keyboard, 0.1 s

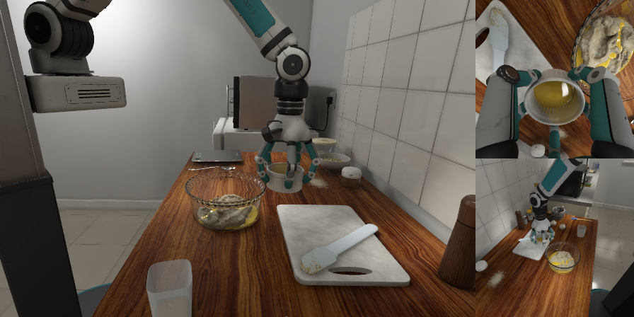R 117 228 588, -1 100 0, 1 0 100, 79, tips 0 -48 146, 46 -16 146, 28 38 146, -28 38 146, -45 -15 146. Camera 358, 0 30 95, 100 -1 0

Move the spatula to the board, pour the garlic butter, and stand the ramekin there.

> d3 f3 x15
